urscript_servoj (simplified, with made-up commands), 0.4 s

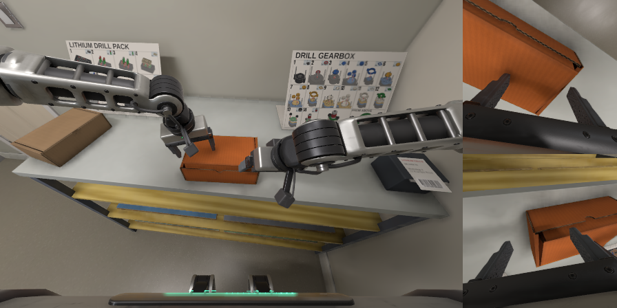R joints 87 44 -101 136 -126 70 -87, 365 -80 963, 40 25 -88, -14 97 21, 97. L joints 102 36 -113 112 -98 65 -91, 437 111 958, 21 -6 -98, -18 98 -10, 98. Torso joints 450. Base. Head 0 50. Camera 117 0 1319, 64 0 -77, 0 -100 0
right: servoj([1.5222, 0.7745, -1.7624, 2.3765, -2.2059, 1.2241, -1.5129])
right: rq_move(31)
left: servoj([1.7824, 0.6296, -1.9678, 1.9577, -1.7096, 1.1417, -1.5886])
left: rq_move(29)
set_torso([0.450])
set_base([0.000, 0.000, 0.0000])
set_head([0.0004, 0.8721])

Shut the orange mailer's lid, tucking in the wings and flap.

right: servoj([1.5646, 1.1142, -1.6820, 2.4731, -1.9998, 1.2474, -1.4440])
left: servoj([1.7897, 0.4891, -2.0101, 1.9083, -1.7373, 1.2636, -1.5415])
set_base([0.000, 0.000, 0.0001])
set_head([0.0010, 0.8695])
